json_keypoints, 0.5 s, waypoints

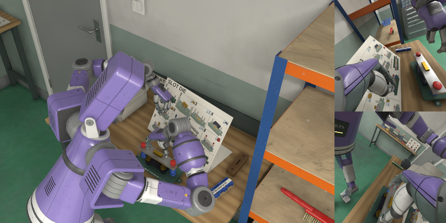R 332 11 196, 0 -1 -100, -36 93 -1, 76, tips 15 1 125, 24 93 125, 6 92 125, -10 40 65. L 465 214 205, -21 -5 -98, -61 79 9, 0, tips 15 -44 123, 24 -52 125, 6 -51 125, -10 -41 60. Base. Camera -188 -936 1398, 38 64 -67, 85 -52 -1
{"right": {"points": [331.2, 12.3, 316.3, 348.8, -34.3, 197.0, 314.5, 55.7, 195.7], "thumb": [14.7, 1.1, 124.5], "index": [23.6, 92.8, 125.4], "middle": [6.2, 92.3, 125.1], "ring": [-10.0, 40.4, 65.2]}, "left": {"points": [489.8, 220.3, 322.3, 458.6, 222.2, 206.0, 470.8, 206.5, 204.2], "thumb": [14.9, -43.9, 122.8], "index": [23.8, -52.3, 125.3], "middle": [5.7, -51.4, 125.0], "ring": [-9.8, -41.1, 59.9]}, "base": [0.0, 0.0, 0.000]}

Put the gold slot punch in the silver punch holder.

{"right": {"points": [324.4, 0.2, 329.9, 341.1, -46.8, 210.6, 306.7, 43.1, 209.2], "thumb": [14.7, 1.9, 124.2], "middle": [6.1, 92.5, 125.0], "ring": [-10.0, 40.3, 65.9]}, "left": {"points": [489.3, 220.0, 322.3, 459.0, 222.0, 205.8, 471.2, 206.2, 204.0], "thumb": [13.9, -44.6, 123.2], "index": [23.3, -50.7, 124.7], "middle": [5.5, -51.2, 125.1], "ring": [-9.9, -41.0, 59.9]}, "base": [-0.1, 0.2, 0.000]}
